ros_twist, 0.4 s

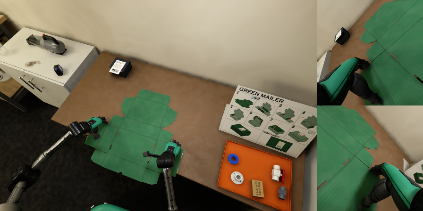R 614 -269 20, -9 -5 -100, 100 2 -9, 96, tips 15 -11 123, 21 105 125, 4 105 125, -12 105 122, -28 104 103. L 634 180 20, -10 7 -99, -99 11 11, 96, tips 15 11 123, 21 -105 124, 4 -105 125, -12 -105 122, -28 -104 103. Base. Camera 386 -350 1027, 44 20 -87, 30 -95 -7

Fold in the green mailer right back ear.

right_twist: {linear: {x: 0.047, y: 0.022, z: 0.098}, angular: {x: 0.19, y: -0.58, z: 0.72}}
right_gripper: {position: 0.067}
right_thumb: {thumb_x: 0.000, thumb_y: 0.028, thumb_z: 0.001}
right_index: {index_x: 0.000, index_y: -0.043, index_z: 0.001}
right_middle: {middle_x: 0.000, middle_y: -0.038, middle_z: -0.001}
right_ring: {ring_x: 0.000, ring_y: -0.042, ring_z: 0.000}
right_little: {little_x: 0.002, little_y: -0.027, little_z: 0.012}
left_twist: {linear: {x: -0.040, y: -0.117, z: 0.063}, angular: {x: -0.10, y: -0.09, z: -0.25}}
left_gripper: {position: 0.084}
left_thumb: {thumb_x: 0.000, thumb_y: -0.013, thumb_z: 0.002}
left_index: {index_x: 0.000, index_y: 0.011, index_z: 0.001}
left_middle: {middle_x: 0.000, middle_y: 0.006, middle_z: -0.001}
left_ring: {ring_x: 0.000, ring_y: 0.013, ring_z: 0.000}
left_little: {little_x: 0.000, little_y: 0.011, little_z: 0.004}
cmd_vel: {linear: {x: 0.000, y: 0.000}, angular: {z: 0.000}}
